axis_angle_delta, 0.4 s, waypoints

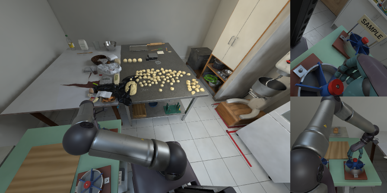R 364 368 104, 1 1 -100, -100 0 -1, 38, tips 15 20 124, 21 73 125, 4 73 125, -13 74 122, -27 76 109. Base. Camera 18 134 811, 64 -19 -74, -29 -96 0

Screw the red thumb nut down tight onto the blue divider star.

position: 0.1 0.1 -0.1; rotation: -0.01 0.01 1.00 56.8; gripper: 3.4; thumb: 0.0 0.3 0.0; index: 0.0 -0.3 0.0; middle: 0.0 -0.3 0.0; ring: 0.0 -0.4 0.0; little: 0.0 -0.4 0.0
base: 0.0 0.0 0.0
